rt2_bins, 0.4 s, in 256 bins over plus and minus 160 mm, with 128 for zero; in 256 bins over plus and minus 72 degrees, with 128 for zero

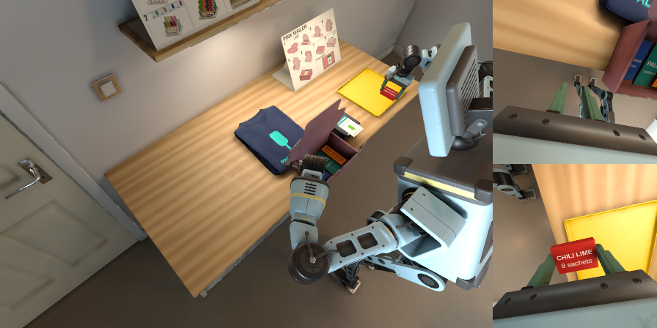R 460 -418 135, 1 0 -100, 100 4 1, 74. L 375 304 133, -1 -8 -100, 0 -100 8, 28. Base. Camera 168 800 1090, 40 -36 -84, -67 -74 0

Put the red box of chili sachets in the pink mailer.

0 108 219 127 128 128 127 105 128 128 128 128 128 128 190 128 128 128
